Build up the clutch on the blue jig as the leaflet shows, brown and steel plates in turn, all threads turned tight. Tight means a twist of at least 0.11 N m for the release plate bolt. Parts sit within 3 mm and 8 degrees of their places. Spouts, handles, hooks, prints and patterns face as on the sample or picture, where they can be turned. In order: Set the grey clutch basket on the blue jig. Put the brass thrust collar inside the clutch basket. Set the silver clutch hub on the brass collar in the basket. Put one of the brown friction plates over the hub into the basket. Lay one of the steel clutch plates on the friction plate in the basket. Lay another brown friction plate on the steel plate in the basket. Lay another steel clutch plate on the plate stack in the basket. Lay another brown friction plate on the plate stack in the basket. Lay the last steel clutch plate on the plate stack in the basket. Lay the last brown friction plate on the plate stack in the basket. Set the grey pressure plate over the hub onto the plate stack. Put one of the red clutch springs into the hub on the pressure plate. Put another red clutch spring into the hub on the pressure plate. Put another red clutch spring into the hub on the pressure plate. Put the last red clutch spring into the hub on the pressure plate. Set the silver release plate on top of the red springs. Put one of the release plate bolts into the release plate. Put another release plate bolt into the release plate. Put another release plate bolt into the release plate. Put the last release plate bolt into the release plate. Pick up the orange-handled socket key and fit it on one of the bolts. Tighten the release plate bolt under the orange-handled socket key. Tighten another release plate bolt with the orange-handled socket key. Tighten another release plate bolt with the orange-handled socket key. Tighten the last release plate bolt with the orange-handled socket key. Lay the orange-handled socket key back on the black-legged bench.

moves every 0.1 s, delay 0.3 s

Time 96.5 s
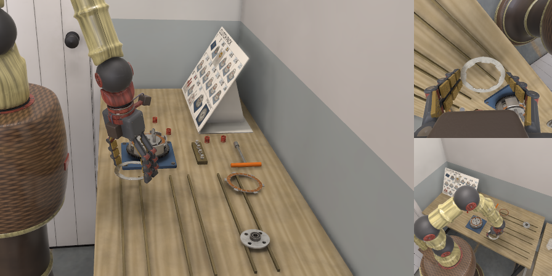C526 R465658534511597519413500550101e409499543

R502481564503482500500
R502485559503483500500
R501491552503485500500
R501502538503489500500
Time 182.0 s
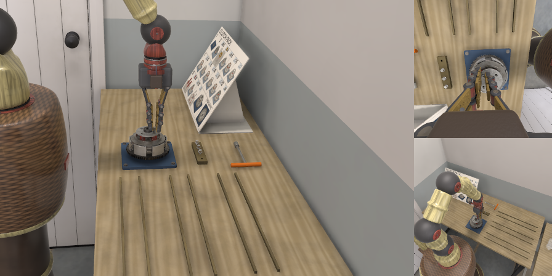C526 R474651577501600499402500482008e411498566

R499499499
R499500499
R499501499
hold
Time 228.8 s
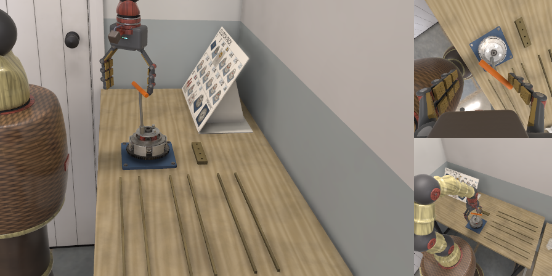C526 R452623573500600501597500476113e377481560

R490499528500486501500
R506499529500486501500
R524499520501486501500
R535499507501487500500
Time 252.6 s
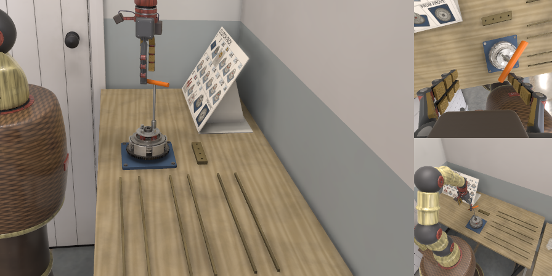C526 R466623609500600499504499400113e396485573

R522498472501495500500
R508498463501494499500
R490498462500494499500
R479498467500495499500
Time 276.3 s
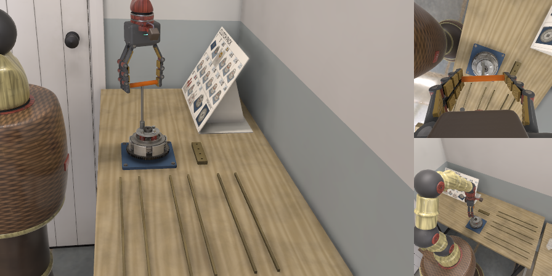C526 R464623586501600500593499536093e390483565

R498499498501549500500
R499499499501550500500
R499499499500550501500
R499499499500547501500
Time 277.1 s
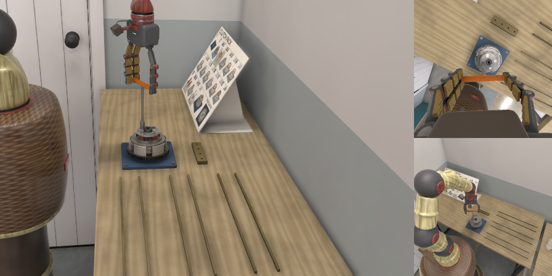C526 R464623586501600500553499415093e390482565

R499499499500503500500
R499499499500511500500
R499499499500518500500
R499499499500515500500
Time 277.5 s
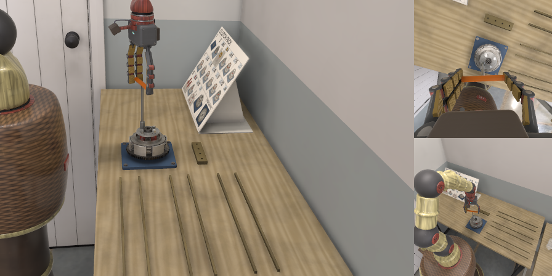C526 R464623586501600500549499413093e390482565

hold
hold
hold
R499499498501498500500
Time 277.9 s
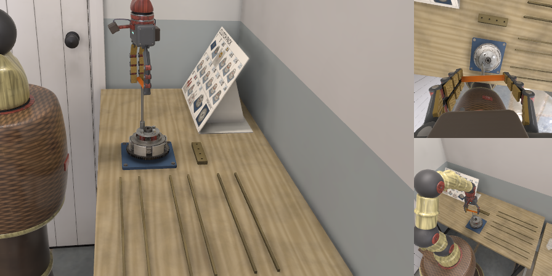C526 R464623586501600500534499406093e390482565

R499498499501494500500
R499497499
R499495499500498500500
R499492499
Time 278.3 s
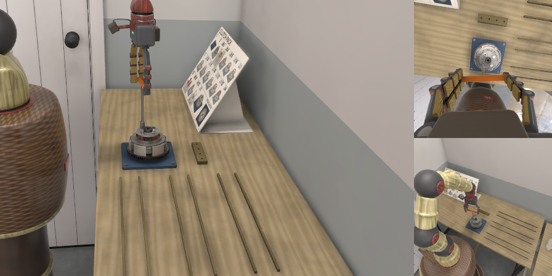C526 R464623586501600500537500407093e390482564

R499491499
R499490499
R499490499
R500493499
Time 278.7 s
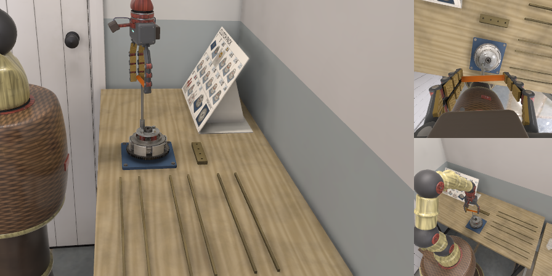C526 R464621586501600500539500408093e388482564

hold
hold
hold
R501498498499507501500
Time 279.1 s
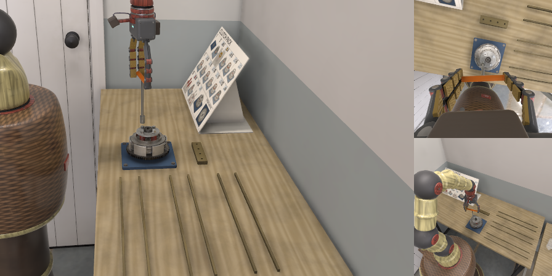C526 R464619586501600500539500408093e387481564

R505498497499516502500
R510498497498526503500
R513499497497533503500
R513499496495537502500
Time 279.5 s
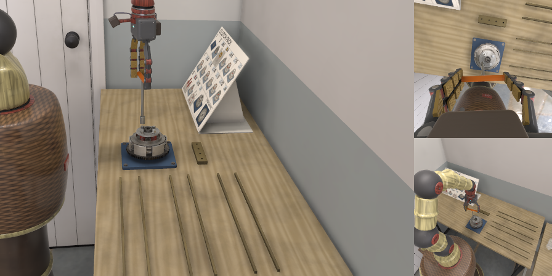C526 R465619585499600499529499404093e389482564

R513499496494537502500
R513498496494537501500
R513498496494537501500
R513498496494537501500
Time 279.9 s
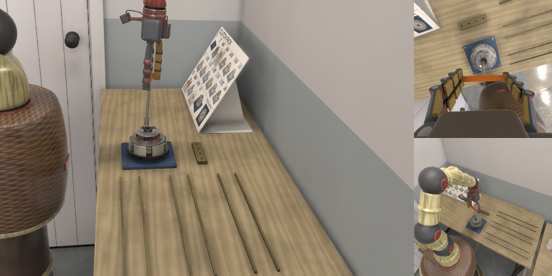C526 R471619584493600495479494402093e397483566

R513499496494536501500
R511499496494530500500
R508499497495522500500
R503498498497511499500
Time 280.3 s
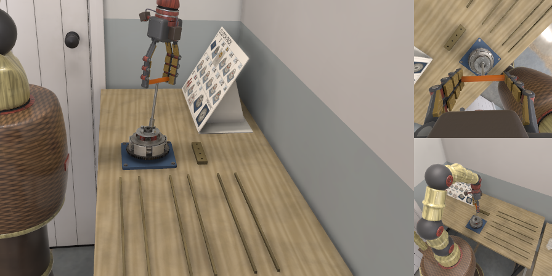C526 R476619583487599492433485427093e405486568

R500498499499504499500
hold
hold
R499501499
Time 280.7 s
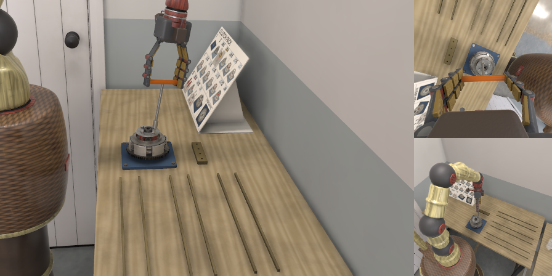C526 R479619582486598489420482443093e408487569

R499503499
R498503499
R498501498
R499500497
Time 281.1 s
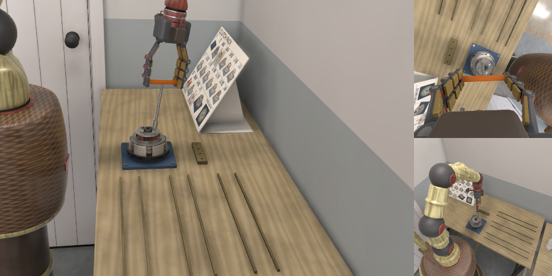C526 R479620582486598490419482443093e408487569

R501499496
R502499496
R502499496500500500500
R499499496
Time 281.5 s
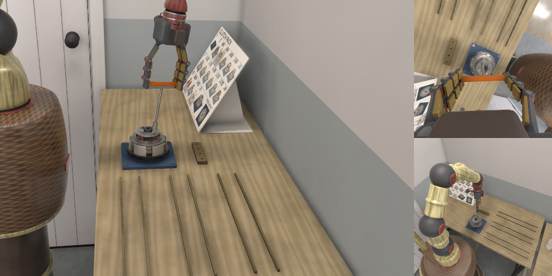C526 R479621582486598490420483443093e409487569

R496499497499500499500
R493498497499502499500
R493498497499503499500
R490499494502500496500
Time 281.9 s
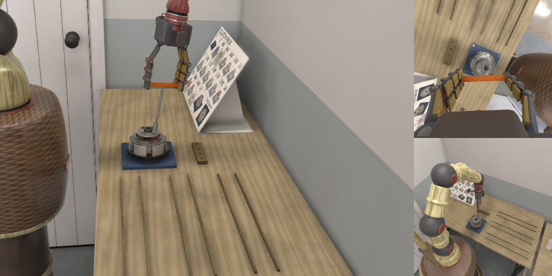C526 R479621581485598491419483443093e409487568

R488499492505496493500
R489498493504496495500
hold
hold
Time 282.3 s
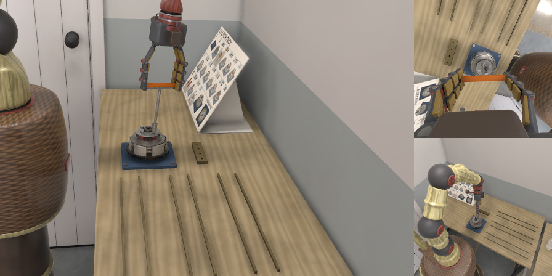C526 R476622580493600495419491442093e402485566

hold
R498498498
R497496498
R498494498
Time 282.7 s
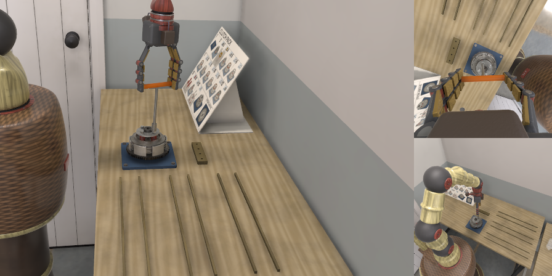C526 R475621579495600496419493441093e400485565

R499493499499500502500
R503494503497501504500
R509497507495501505500
R510499507495501506500
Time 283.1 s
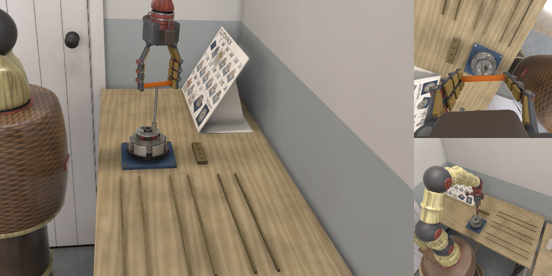C526 R475620579494600496420492441093e400484565

R507499505497501505500
hold
R499497499
hold
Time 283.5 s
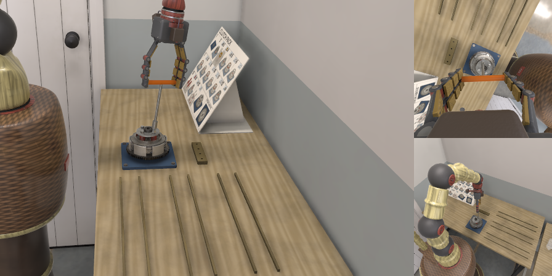C526 R479620582485598490420482443093e408487568

hold
hold
hold
hold
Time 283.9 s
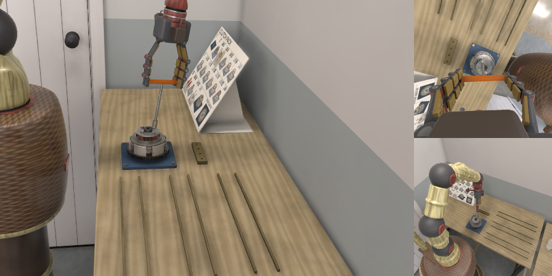C526 R479619582486598490419483443093e408487568

R499498499
hold
hold
R499501499
R499504499
